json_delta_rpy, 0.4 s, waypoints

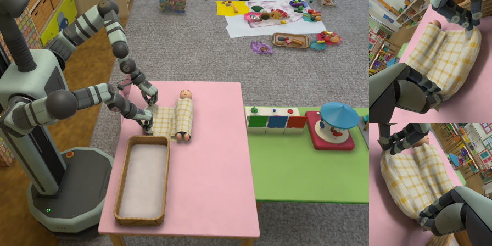R 474 -45 52, 2 1 -100, 94 33 2, 0, tips 12 31 104, 18 40 105, 4 41 105, -11 38 102. L 477 96 50, 2 0 -100, -94 35 -2, 0, tips 12 -31 104, 18 -41 105, 4 -40 105, -11 -38 103. Base. Camera 709 -958 1057, -5 68 -73, 100 6 -1

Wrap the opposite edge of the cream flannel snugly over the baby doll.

{"right": {"position": {"x": 6.0, "y": 0.2, "z": 10.4}, "rotation": {"roll": -0.1, "pitch": 0.4, "yaw": 0.0}, "thumb": {"thumb_x": 1.8, "thumb_y": 7.4, "thumb_z": -2.2}, "index": {"index_x": -0.6, "index_y": -3.9, "index_z": -1.6}, "middle": {"middle_x": 0.0, "middle_y": -3.0, "middle_z": -1.0}, "ring": {"ring_x": 0.0, "ring_y": -0.1, "ring_z": 0.0}}, "left": {"position": {"x": 6.3, "y": 0.1, "z": 10.4}, "rotation": {"roll": -0.1, "pitch": 0.4, "yaw": 0.0}, "thumb": {"thumb_x": 1.4, "thumb_y": -6.5, "thumb_z": -1.9}, "index": {"index_x": -0.7, "index_y": 5.1, "index_z": -2.0}, "middle": {"middle_x": 0.1, "middle_y": 2.1, "middle_z": -1.0}, "ring": {"ring_x": 0.0, "ring_y": 0.1, "ring_z": 0.0}}, "base": {"forward": 0.1, "left": 0.0, "turn_left": 0.0}}
